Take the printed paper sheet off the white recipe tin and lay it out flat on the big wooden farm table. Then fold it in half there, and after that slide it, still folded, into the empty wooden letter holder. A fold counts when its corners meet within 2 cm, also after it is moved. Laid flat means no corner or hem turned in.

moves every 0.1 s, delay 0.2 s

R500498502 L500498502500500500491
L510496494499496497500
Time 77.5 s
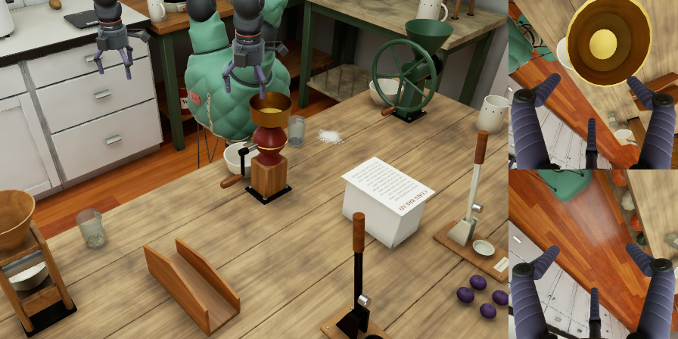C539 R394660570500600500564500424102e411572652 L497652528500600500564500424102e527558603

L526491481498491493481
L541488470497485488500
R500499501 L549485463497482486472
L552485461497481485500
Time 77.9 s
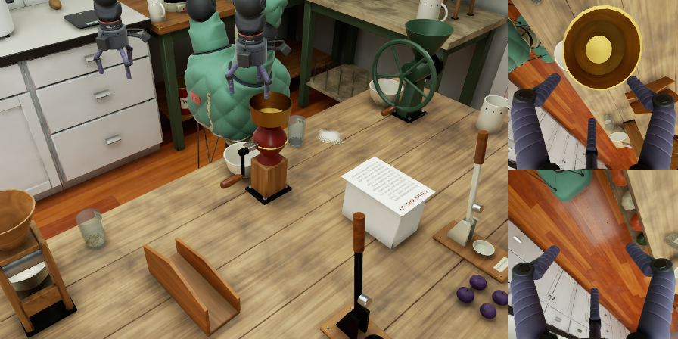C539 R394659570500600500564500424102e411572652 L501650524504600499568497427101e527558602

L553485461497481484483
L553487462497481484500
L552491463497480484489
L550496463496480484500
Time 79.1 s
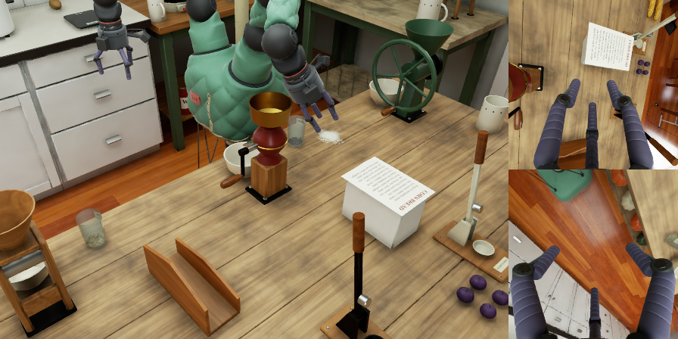C539 R394660570500600500564500424102e411572652 L546653491550586510586452481048e522570569

L529548480497481484497
L529552481497481484500
L528554481497481484500
L528555482496481484500
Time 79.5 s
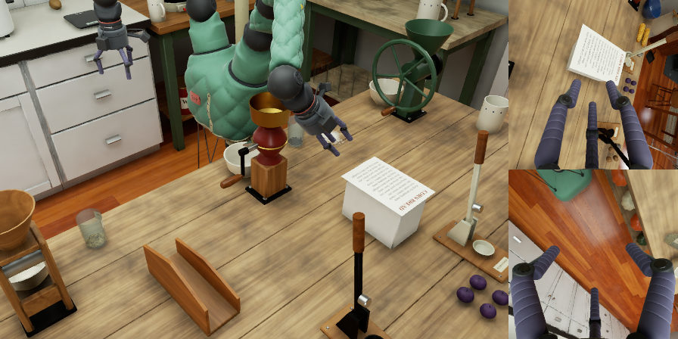C539 R394660570500600500564500424102e411572652 L556667484561577519578438500045e522582554

L527555483496481484497
L526554483497482484500
L525552484497483485500
L521544486497485487500
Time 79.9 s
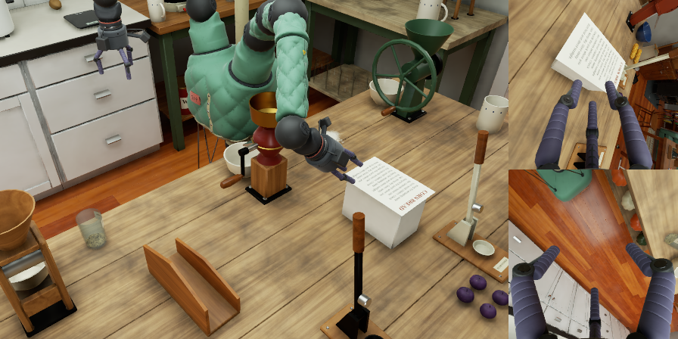C539 R394660570500600500564500424102e411572652 L565685478568566531564426518042e522602539

L514529493
hold
hold
hold
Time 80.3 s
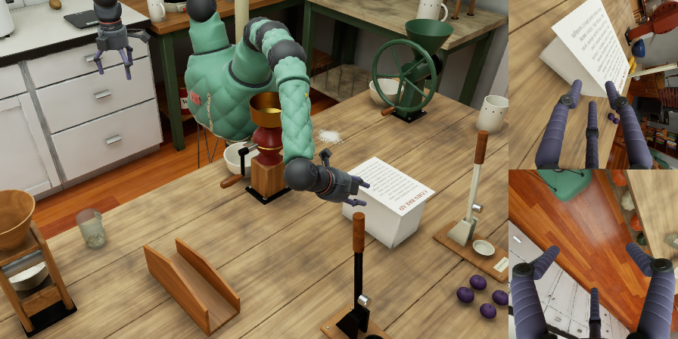C539 R394660570500600500564500424102e411572653 L571699473570558541551419528042e522627530

hold
L500499501500500500500
hold
L503501503
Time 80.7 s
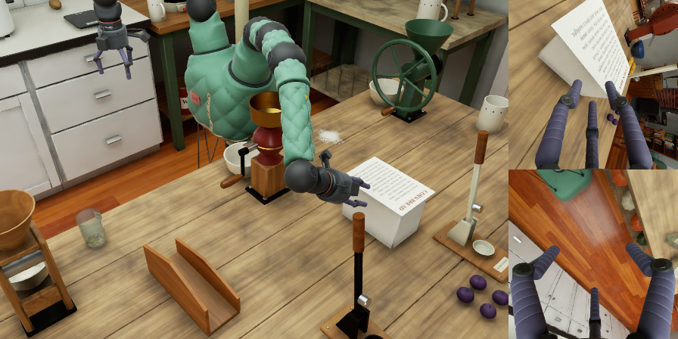C539 R394660570500600500564500424102e411572653 L571699473571558541550418529042e522629529

L511508507
L517513511
L519513513
L517508513
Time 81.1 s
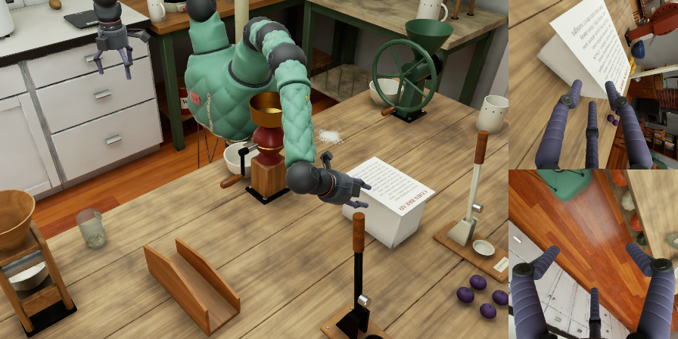C539 R394660570500600500564500424102e411572652 L573701474571558541550418529042e522630529

L515504513
L512501511500500500491
L508498508
L504496505500500500481
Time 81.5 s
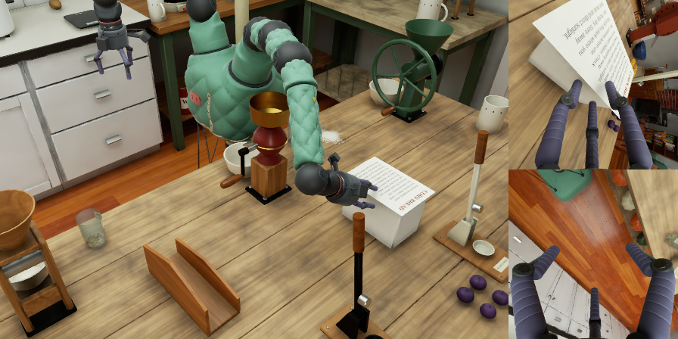C539 R394660570500600500564500424102e411572652 L579704477571558541550418529042e526629530

hold
L500495502500500500482
L500495502
L500495502500500500492
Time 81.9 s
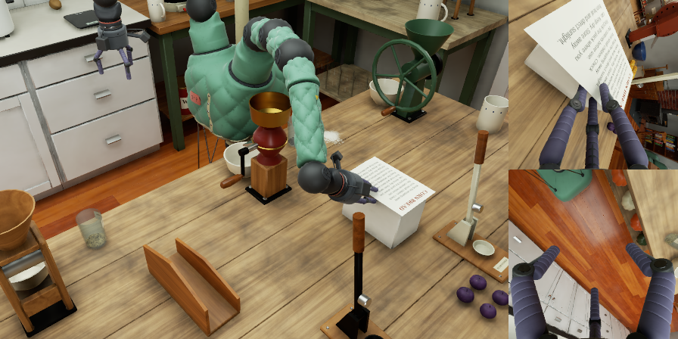C539 R394660570500600500564500424102e411572652 L580704479571558541550418529021e527627531

L500496502500500500493
L500496502
hold
hold
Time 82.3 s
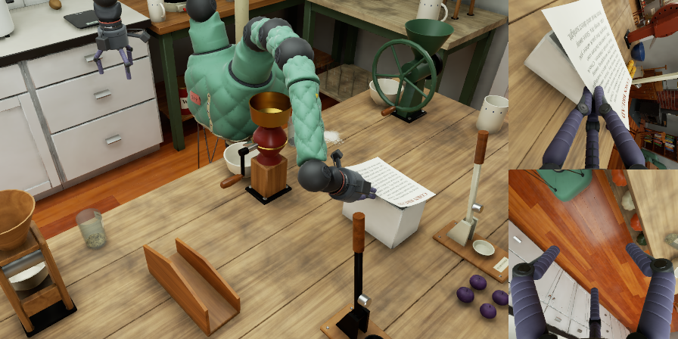C539 R394660570500600500564500424102e411572652 L580702479571557541549418529006e527627531

hold
hold
hold
hold
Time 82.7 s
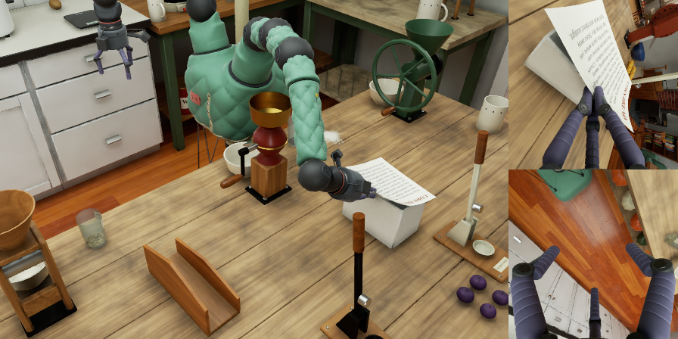C539 R394660570500600500564500424102e411572652 L580702479571557541550418529005e527626531

hold
hold
hold
L495483499
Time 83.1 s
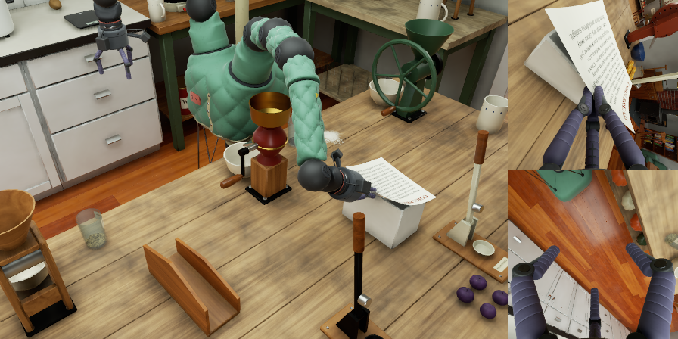C539 R394660570500600500564500424102e411572652 L580702479571557541550418529005e527626531

L490466495
L480453491498502502500
L470450489498505504500
L458452487497508507500
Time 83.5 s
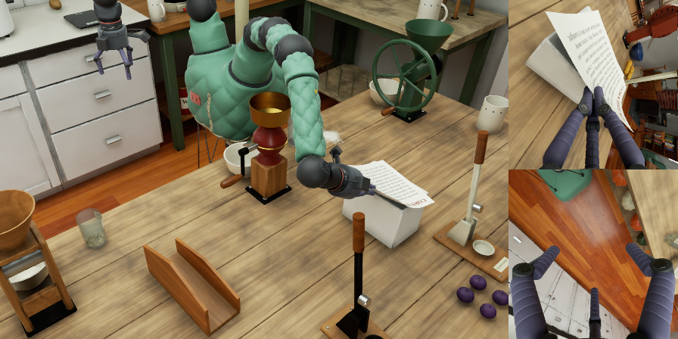C539 R394660570500600500564500424102e411572652 L578697478571557541550418529004e526624531

L449457485496511509500
L441463483495512510500
L436469482496512509500
L433476481497511508500
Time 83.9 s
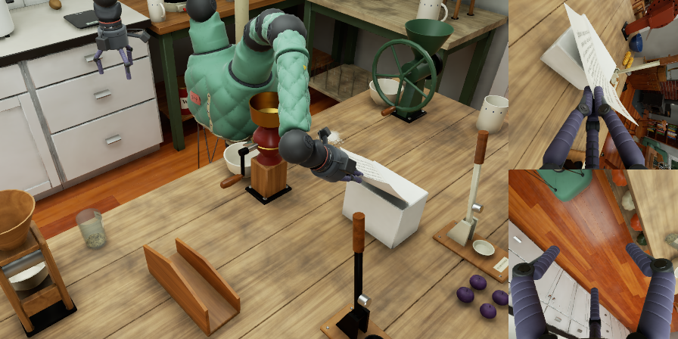C539 R394660570500600500564500424102e411572653 L565683473570564532558423527004e521612534

L432481481498509507500
L431486481498508506500
L430489481499508506500
L429491481499508505500
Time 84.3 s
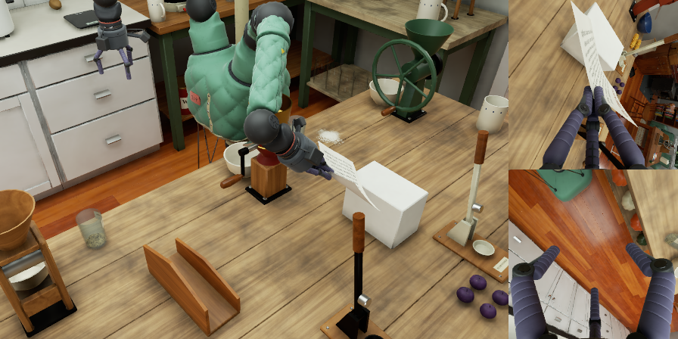C539 R394660570500600500564500424102e411572652 L544675466567571522567429522004e513605536

L429493482499508505500
L429494484499508504500
L429495486498507505500
L428497490498508505500
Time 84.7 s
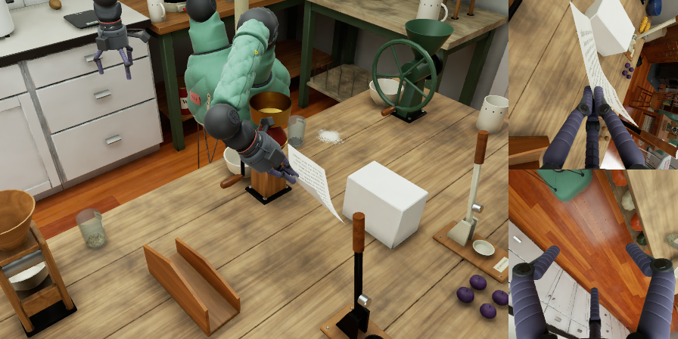C539 R394660570500600500564500424102e411572652 L521673459565575515573433516004e502609534

L427499496499507505500
L427502504499506504500
L428504512499504504500
L430508520499502504500
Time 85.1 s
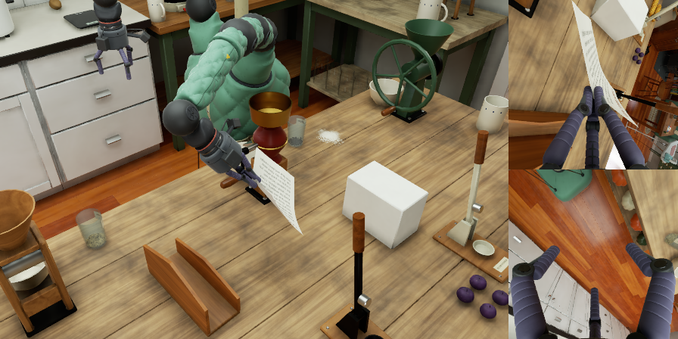C539 R394660570500600500564500424102e411572653 L498673454562578509577438511004e490615532

L432509526
L435511532500500503500
L437513535500500503500
L438515538500500504500
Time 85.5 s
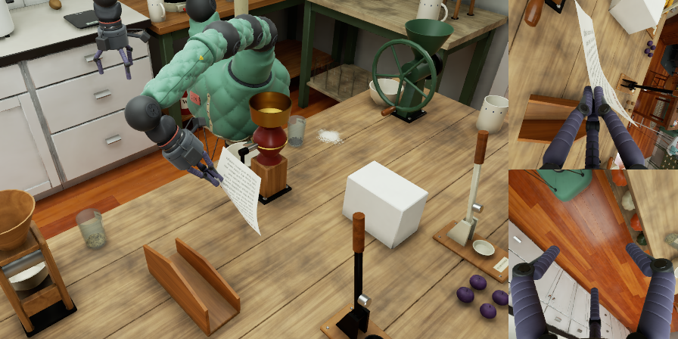C539 R394660570500600500564500424102e411572653 L476676459559580507580440510004e479617534

L440516539500500504500
L441519541499499504500
L444523542499499504500
L448529544500498503500
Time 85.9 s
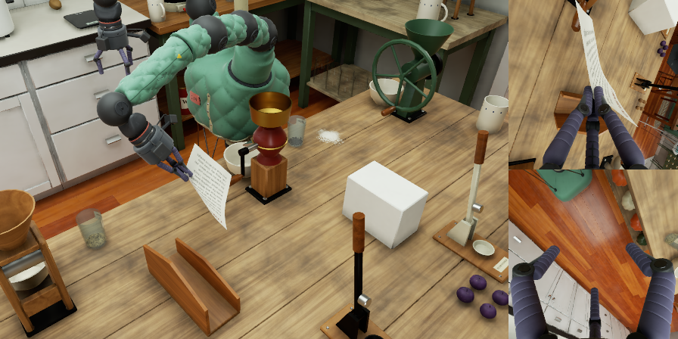C539 R394660570500600500564500424102e411572653 L455681470556582507582443510004e470615538

L454534545500497502500
L461541545500497502500
L468546544500496502500
L474552540
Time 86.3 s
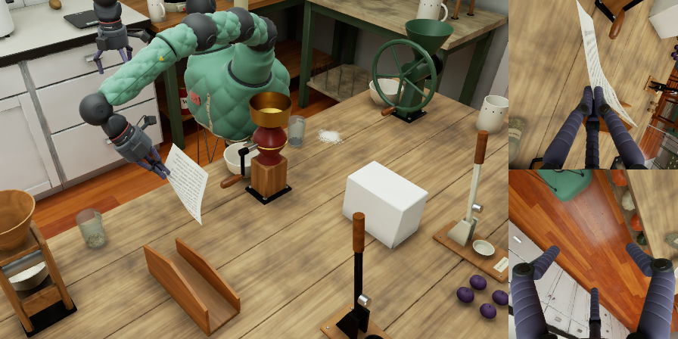C539 R394660570500600500564500424102e411572652 L439691483554584507583446512004e463615542

L481555534500497501500
L487558525500498501500e485528498
L493558516
L497558509
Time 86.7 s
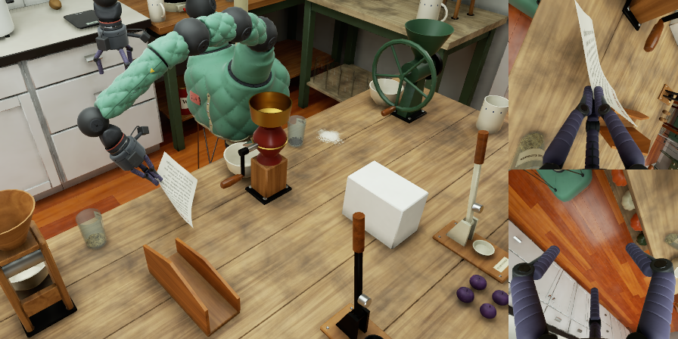C539 R394660570500600500564500424102e411572652 L430708495553584509583446515004e458619544

L500556505
L500545502
L500534501
L499524501
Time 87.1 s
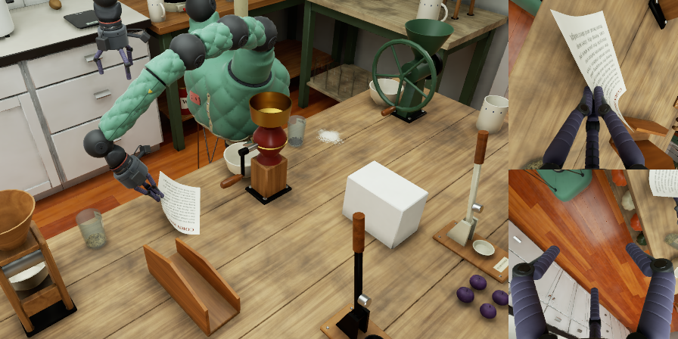C539 R394660570500600500564500424102e411572652 L429727498552585510583447515004e454629543

L498519501
L498513501
hold
hold
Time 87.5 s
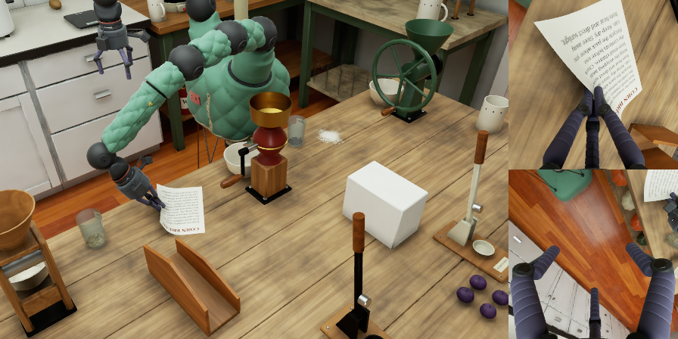C539 R394660570500600500564500424102e411572652 L428735498552585510583447515004e453637543

hold
hold
hold
hold
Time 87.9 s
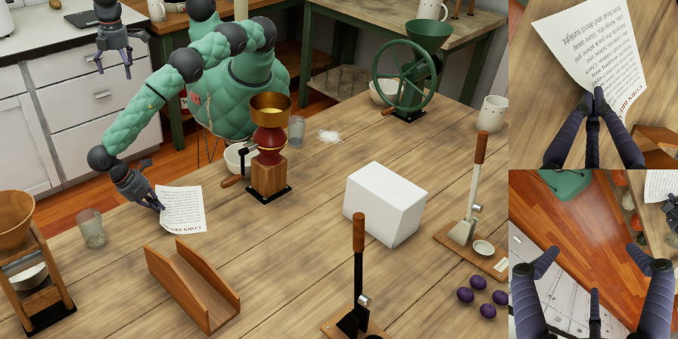C539 R394660570500600500564500424102e411572652 L428737498552585509583447515004e452639543

L501496503
hold
hold
hold
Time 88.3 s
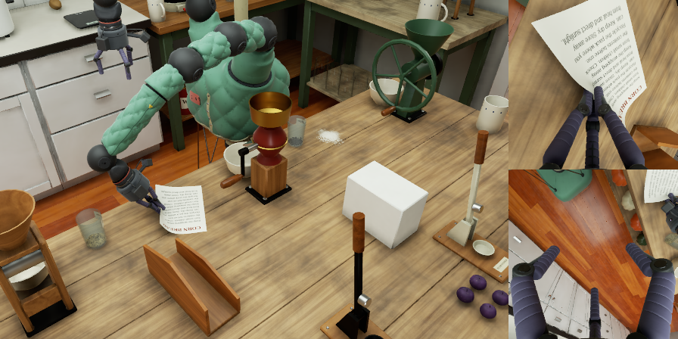C539 R394660570500600500564500424102e411572652 L428737498552585509583447515004e452639543

hold
R513515493495500496488 L500495501500500498523
R527531485490499492476 L499493501500500497540
R538545479487499489500 L494491501500500498540
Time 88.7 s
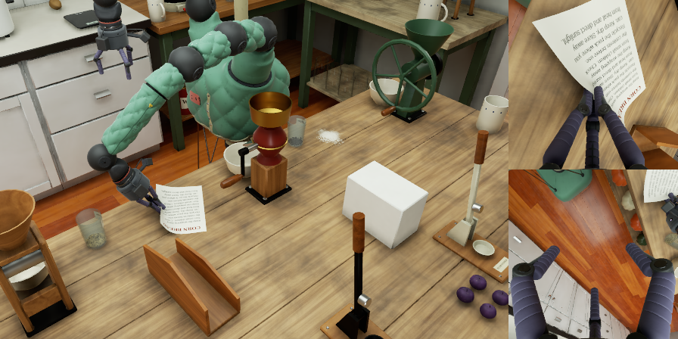C539 R394660570500600500564500424102e411572652 L428736498552585509583447515004e452638543

R541549476485499488464 L490491500500500500540
R542550476485499487500 L490493500500500502540
R542551476484500487460 L494495501500500502532
R542551475484500487469
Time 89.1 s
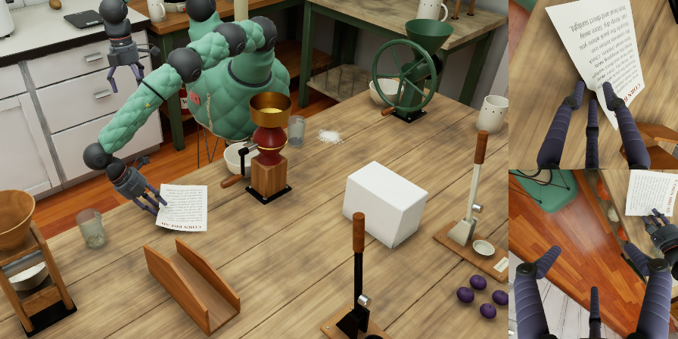C539 R406673563512599488564483425093e411574650 L426734498553584510583446515043e451640543

R542551475484500487476 L501497501500500501528
R542550475484499487500 L503498502
R541550476484499487483 L503498502500500500536
R540550475483500487500 L503499502
